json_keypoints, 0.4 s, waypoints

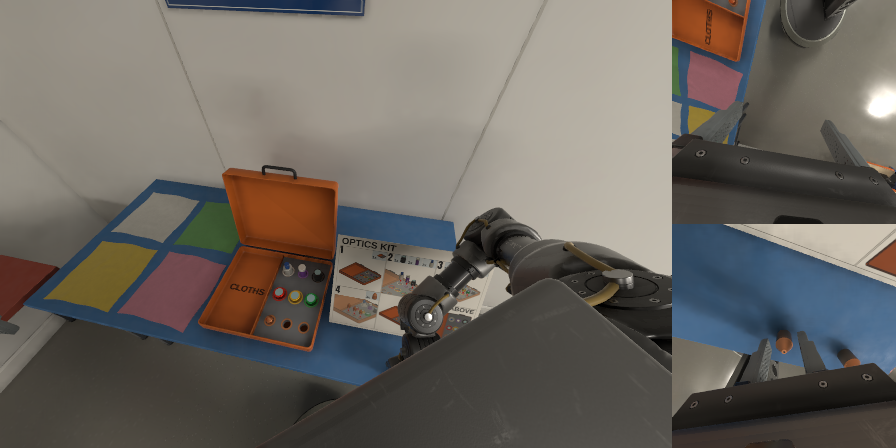R 173 -264 28, 0 0 -100, -13 -99 0, 38. L 361 340 475, 0 0 -100, -87 50 0, 110. Base. Head -26 49. Camera 121 -34 811, 59 -29 -75, -43 -90 0
{"right": {"points": [173.5, -264.0, 147.6, 177.1, -235.6, 27.6, 169.5, -292.9, 27.7]}, "left": {"points": [360.6, 340.6, 595.2, 304.4, 372.5, 475.0, 417.0, 307.5, 475.4]}, "base": [0.0, 0.0, 0.000], "head": [-0.450, 0.851]}

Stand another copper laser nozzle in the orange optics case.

{"right": {"points": [173.4, -264.1, 147.7, 176.2, -241.6, 27.7, 170.2, -287.0, 27.8]}, "left": {"points": [360.7, 340.7, 595.1, 304.5, 372.6, 475.0, 417.0, 307.5, 475.3]}}
